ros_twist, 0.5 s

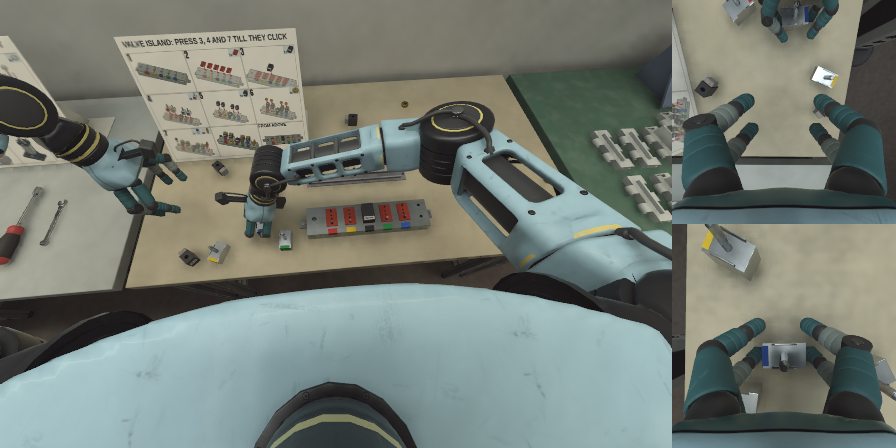R 367 187 30, -5 42 -90, 99 11 0, 35, tips 19 -27 131, 19 25 130, -19 32 131, -19 -31 131. L 388 320 164, 0 -22 -98, -100 0 0, 61, tips 19 38 131, 19 -38 131, -19 -38 131, -19 39 131. Base. Camera 112 -3 571, 39 -4 -92, -9 -100 0

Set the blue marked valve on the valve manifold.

right_twist: {linear: {x: 0.000, y: -0.012, z: 0.042}, angular: {x: 0.00, y: 0.00, z: -0.01}}
right_gripper: {position: 0.040}
right_thumb: {thumb_x: 0.000, thumb_y: 0.000, thumb_z: 0.000}
right_index: {index_x: 0.000, index_y: 0.000, index_z: 0.000}
right_middle: {middle_x: 0.000, middle_y: -0.008, middle_z: 0.000}
right_ring: {ring_x: 0.000, ring_y: 0.010, ring_z: -0.001}
left_twist: {linear: {x: 0.000, y: 0.000, z: 0.000}, angular: {x: 0.00, y: 0.00, z: 0.00}}
left_gripper: {position: 0.061}
left_thumb: {thumb_x: 0.000, thumb_y: 0.000, thumb_z: 0.000}
left_index: {index_x: 0.000, index_y: 0.000, index_z: 0.000}
left_middle: {middle_x: 0.000, middle_y: 0.000, middle_z: 0.000}
left_ring: {ring_x: 0.000, ring_y: 0.000, ring_z: 0.000}
cmd_vel: {linear: {x: 0.000, y: 0.000}, angular: {z: 0.000}}
